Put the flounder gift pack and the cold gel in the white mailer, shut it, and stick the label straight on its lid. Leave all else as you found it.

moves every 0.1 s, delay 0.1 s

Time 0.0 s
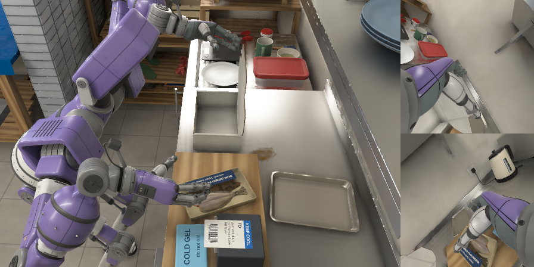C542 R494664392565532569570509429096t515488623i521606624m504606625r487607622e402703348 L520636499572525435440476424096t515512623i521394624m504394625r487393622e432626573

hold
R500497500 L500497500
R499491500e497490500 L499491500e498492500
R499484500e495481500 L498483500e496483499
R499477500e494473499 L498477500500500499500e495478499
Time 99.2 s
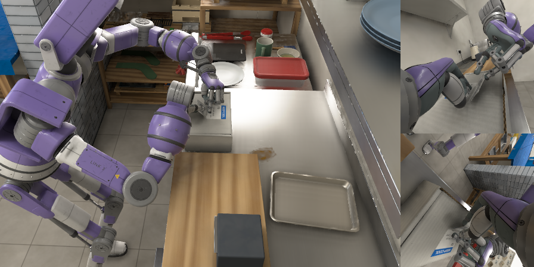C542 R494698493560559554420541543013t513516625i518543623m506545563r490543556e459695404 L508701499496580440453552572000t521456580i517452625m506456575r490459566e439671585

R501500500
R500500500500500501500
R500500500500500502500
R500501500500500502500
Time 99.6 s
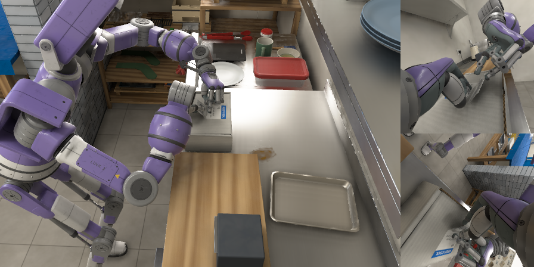C542 R494698493559560554419540543013t513516625i518543623m506545563r490543556e459695405 L508701499496580440453552572000t521456580i517452625m506456575r490459566e439671585

R501501500500500502500
hold
R500500500500500501500 Li500500499
R500500500500500502500
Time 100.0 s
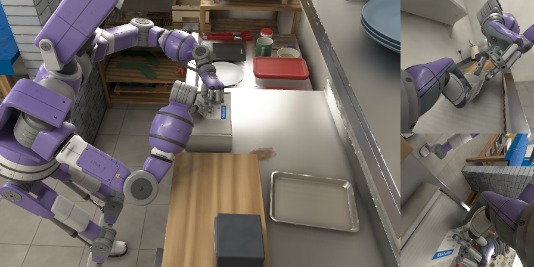C542 R494698493557562554418538543013t513516625i518544623m506545563r490543556e459695405 L508702498496580440453552572000t521456580i517453624m506456575r490459566e439671585

R500500500 Li500499500
R500501501500500502500 Li499497500
hold
R500500500500500501500 Li499496501
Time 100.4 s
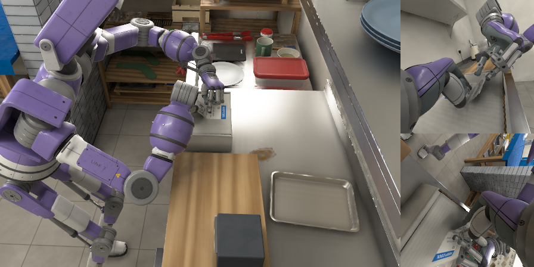C542 R494698493556563554417536543013t513516625i518544623m506545563r490543556e459695405 L508702498496580440453552572000t521456580i517453624m506456575r490459566e439671585

R500500500500500502500 Li499496501
Li499495501
R500501500500500501500 Li499495501
R500501500500500502500 Li499494501
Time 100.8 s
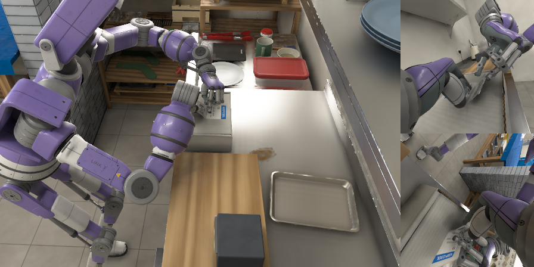C542 R494698493554564554416534543013t513516625i518544623m506545563r490543556e460695406 L508702499496580440453551572000t521456580i517452624m506456575r490459566e439671585

hold
R501500500500500501500 Li499493501
hold
hold
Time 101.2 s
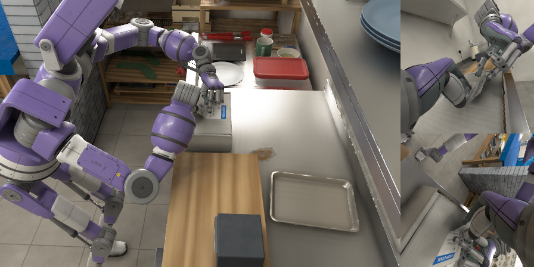C542 R494698493553565554416533543014t513516625i518544623m506545563r490543556e460694406 L508702499496580440453551572000t521456580i517451625m506456575r490459566e439671585

Li498493501
hold
R498501500500500501500 Li498492502
R496501500500500502500
R494500500500500502500
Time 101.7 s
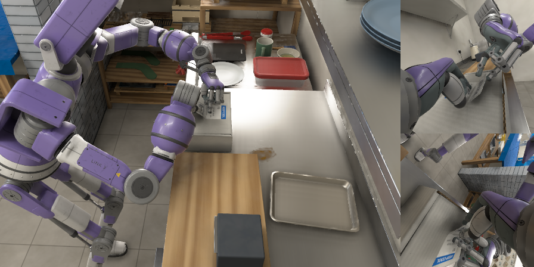C542 R493698493552566554416532543014t513516625i518544623m506545563r490543556e459695406 L508702499496580440453551572000t521456580i517448626m506456575r490459566e439671585

R493500500500500502500 Li499496500
R491500500 Li499497500
R490499500
R494499500
